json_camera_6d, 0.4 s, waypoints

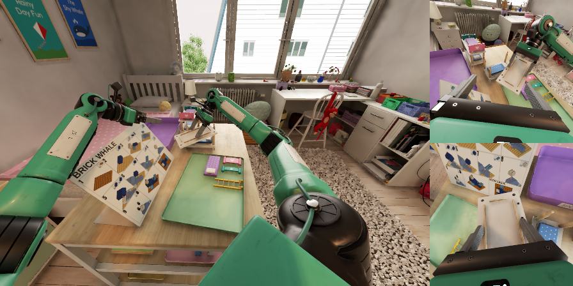R -108 -61 777, -52 81 25, -43 -51 74, 84. L -286 -113 643, 55 1 84, 79 34 -52, 110. Base. Head -45 34. Camera 581, 0 -83 -55
{"right": {"position": [-0.108, -0.061, 0.777], "rotation": [-0.733, -0.281, -0.619, -0.432, -0.511, 0.744], "gripper": 0.084}, "left": {"position": [-0.286, -0.113, 0.643], "rotation": [0.288, -0.941, -0.176, 0.785, 0.338, -0.519], "gripper": 0.110}, "base": [0.000, 0.000, 0.000], "head": [-0.785, 0.592]}

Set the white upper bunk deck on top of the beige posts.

{"right": {"position": [-0.102, -0.128, 0.880], "rotation": [-0.741, -0.527, -0.417, -0.069, -0.558, 0.827], "gripper": 0.074}, "left": {"position": [-0.286, -0.113, 0.643], "rotation": [0.289, -0.941, -0.176, 0.785, 0.338, -0.519], "gripper": 0.110}, "base": [0.000, 0.000, 0.000], "head": [-0.784, 0.592]}
